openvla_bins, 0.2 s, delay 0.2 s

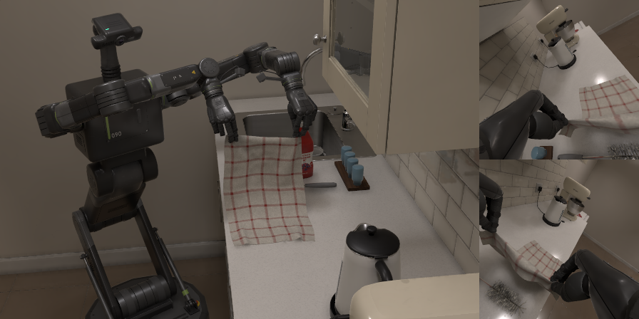R -22 -66 1764, 21 86 46, 25 41 -88, 0, tips 17 39 125, 24 49 125, 6 48 124, -10 43 56, -22 42 51. L 180 -81 1776, 0 91 41, -43 -37 82, 0, tips 15 -48 123, 23 -45 124, 5 -47 124, -10 -43 56, -22 -41 51. Base. Camera 1875, -4 -89 -45

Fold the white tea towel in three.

128 128 128 128 128 128 0 128 128 128 128 128 128 128 128 128 128 128 128 128 128 128 128 128 128 128 128 128 0 128 128 128 128 128 128 128 128 128 128 128 128 128 128 128 128 128 128
